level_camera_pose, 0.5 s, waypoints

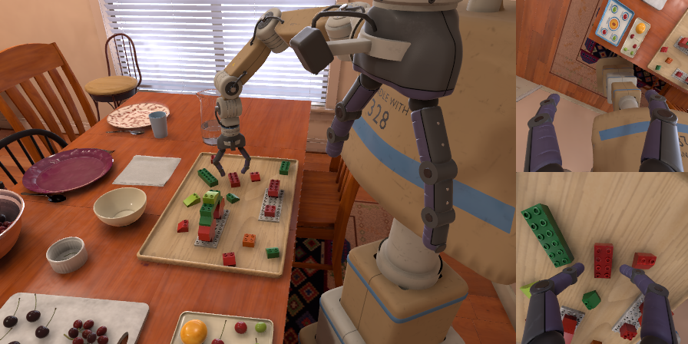R -93 642 989, 0 100 0, 97 0 23, 54, tips 0 -35 146, 0 35 147. L 107 181 260, 0 100 0, -34 0 94, 126, tips 0 75 146, 0 -74 147. Base. Camera 695, -1 55 84, 100 1 0
R477661497500600500597500523054t500500500i500500500 L527545315500600500466500594126t500500500i500500500 B500500500

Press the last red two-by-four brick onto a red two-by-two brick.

R477665497500600500597500523043t500505500i500495500
